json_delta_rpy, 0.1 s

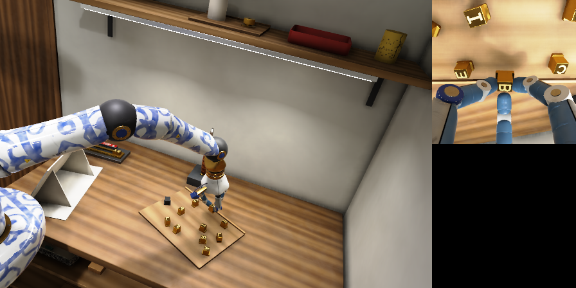R 664 -283 62, 21 -3 -98, 61 79 10, 14, tips 0 -16 147, 15 10 147, -9 5 144. Base. Camera -107 -688 801, 75 43 -50, 57 -80 17

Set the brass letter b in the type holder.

{"arm": {"position": {"x": 1.7, "y": 19.6, "z": 3.9}, "rotation": {"roll": 0.4, "pitch": -0.2, "yaw": 3.6}, "grip": 0.00}}
